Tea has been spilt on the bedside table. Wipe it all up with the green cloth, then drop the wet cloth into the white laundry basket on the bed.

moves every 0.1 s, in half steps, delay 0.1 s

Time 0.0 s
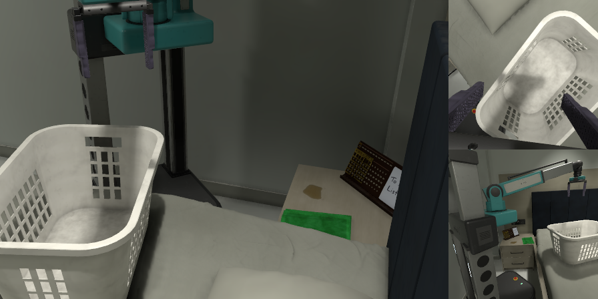C527 R445583500500600500412500453128e443520524

hold
R500504500
R500516500e503516501
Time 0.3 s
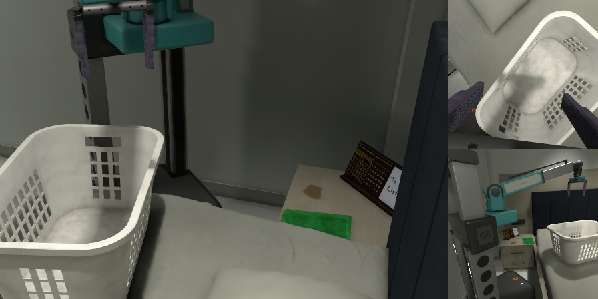C527 R445583500500600500412500453128e443520524

R500534500e500534500
R500548500e501546502
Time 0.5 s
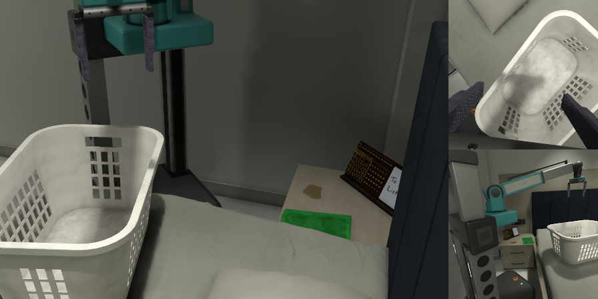C527 R445586500500600500412500453128e443521524

R500550500e500550500
R500546500e500546500
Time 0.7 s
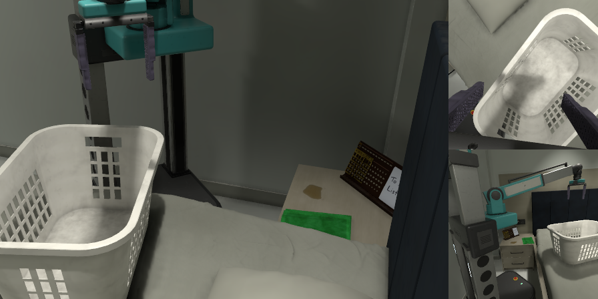C527 R445591500500600500412500453128e443526524

R502536499e500538500
R502538499e500540500
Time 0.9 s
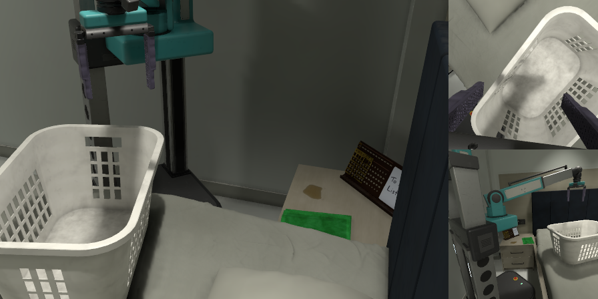C527 R445596500500600500412500453128e443531524

R500546500e500546500
R500544500e500544500
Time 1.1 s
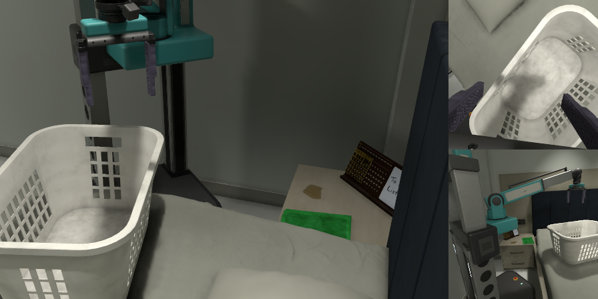C527 R445600500500600500412500453128e443535524

R500530500e500532500
R500514500
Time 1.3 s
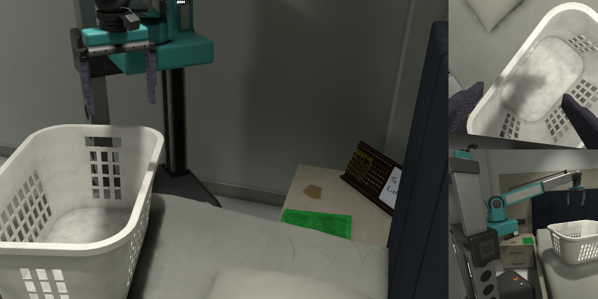C527 R445605499500600500412500453128e443540524

hold
hold
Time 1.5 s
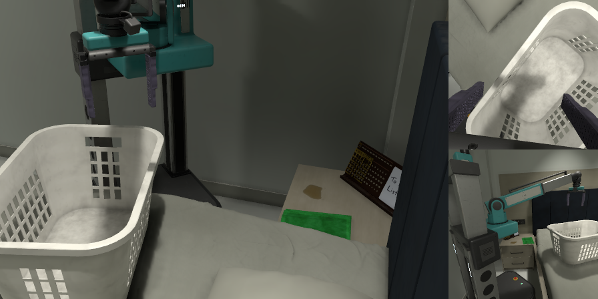C527 R445605500500600500412500453128e443542524

hold
hold
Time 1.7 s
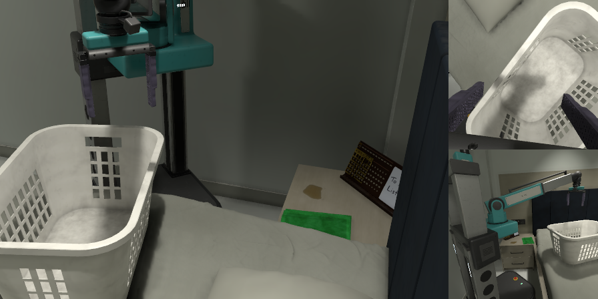C527 R445605500500600500412500453128e443542524

R517512509500500500462
R537526520
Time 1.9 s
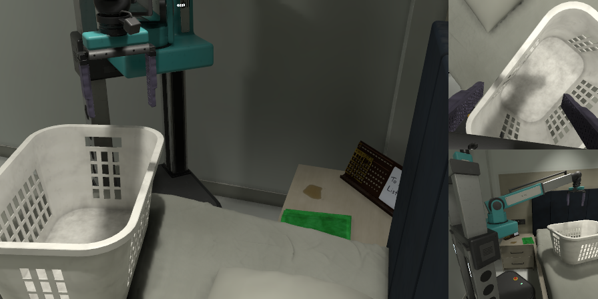C527 R445606500500600500412500453128e443542524

R563540533
R578550543
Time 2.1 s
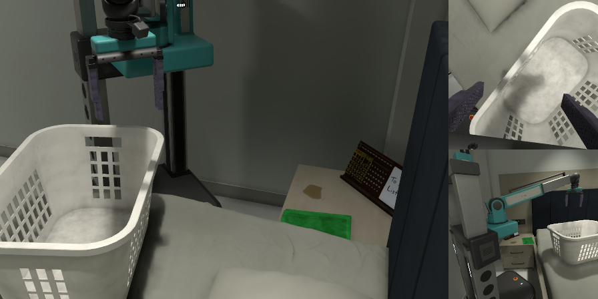C527 R450609502500600500412500453128e447544526

R585554548
R586552549
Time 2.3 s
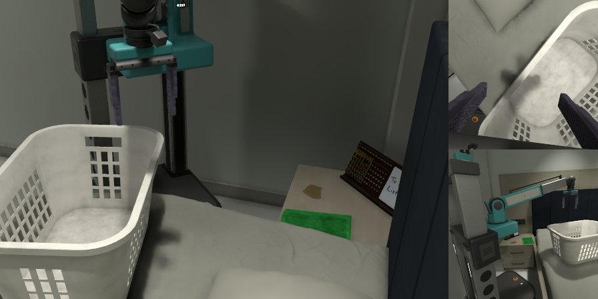C527 R459615507500600500412500453107e454549530

R586550549
R587550551
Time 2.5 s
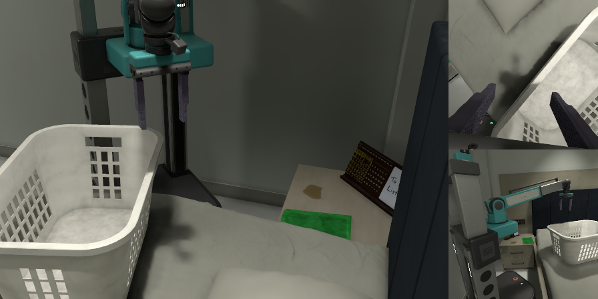C527 R468620512500600500412500453090e462554535

R587548551500504500500
R587548554502510499500
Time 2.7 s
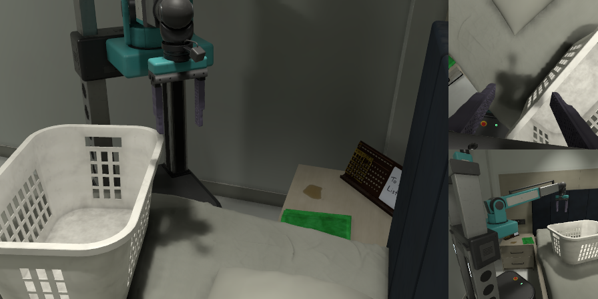C527 R478625518500600500412499453090e470559540

R587546554501512497500
R587546554499514498500
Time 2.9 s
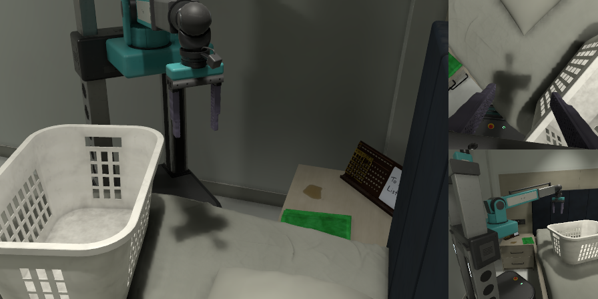C527 R487630523500600500410500457090e478563545

R588544555500514500500
R588542555500516500500
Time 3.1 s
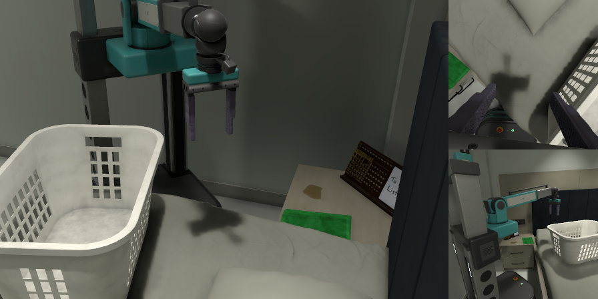C527 R496635529500600500407499462090e485568551

R588542555502516499500
R586542556501514497500
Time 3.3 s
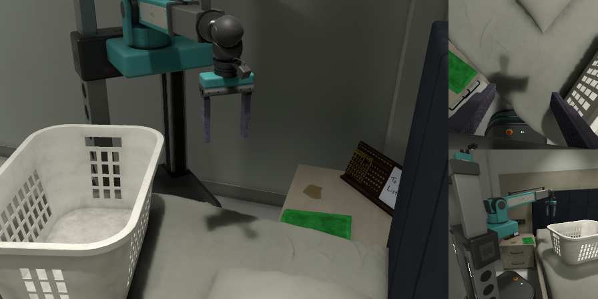C527 R505640535499600500405499468090e493571557

R586542556501514497500
R587540558500516500500
